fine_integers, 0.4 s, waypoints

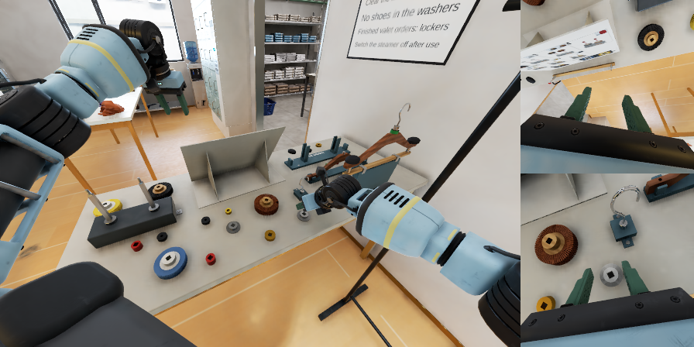R 672 60 846, 42 40 -82, 69 -72 0, 50. L 641 548 1136, 30 12 -95, -35 94 1, 54. Base. Camera 196 35 1320, 73 32 -60, 40 -92 0
67215,5951,84570,-25964,-10413,-8299,5026,64083,54774,113604,-5015,27781,897,5434,0,0,0

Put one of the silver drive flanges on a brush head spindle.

67225,5916,80016,-26024,-10477,-8323,5026,64102,54779,113569,-5016,27785,897,5434,-2,0,0
